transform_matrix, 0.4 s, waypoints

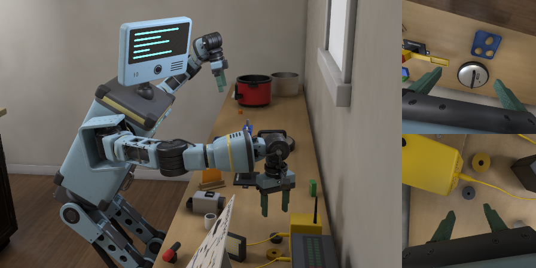R 651 -423 100, 0 1 -100, -85 -52 0, 60. L 403 318 309, 21 -1 -98, -1 100 -1, 110. Base. Camera 650 -1683 792, -16 93 -33, 99 16 -3
right matrix: 0.524 -0.852 -0.002 0.651 -0.852 -0.524 0.007 -0.423 -0.007 -0.002 -1.000 0.100; gripper: 0.060
left matrix: -0.977 -0.006 0.212 0.403 -0.008 1.000 -0.009 0.318 -0.212 -0.011 -0.977 0.309; gripper: 0.110
base: 0.000 0.000 0.000

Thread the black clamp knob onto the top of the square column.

right matrix: 0.556 -0.832 0.002 0.655 -0.832 -0.555 0.003 -0.441 -0.001 -0.003 -1.000 0.064
left matrix: -0.979 -0.006 0.204 0.403 -0.008 1.000 -0.006 0.318 -0.204 -0.007 -0.979 0.309
